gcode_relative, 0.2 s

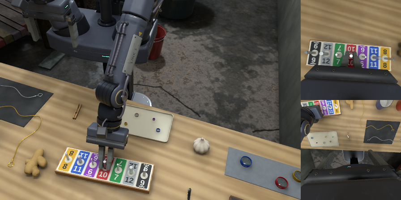R 445 18 306, 0 0 -100, 0 -100 0, 110. L 659 216 39, 50 0 -87, 0 -100 0, 12. Camera 1002 390 721, -68 -10 -73, -20 98 5

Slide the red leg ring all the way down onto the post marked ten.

T2 G91 G1 X0.0 Y0.0 Z0.0 A0.0 B0.0 C0.0 S27.9
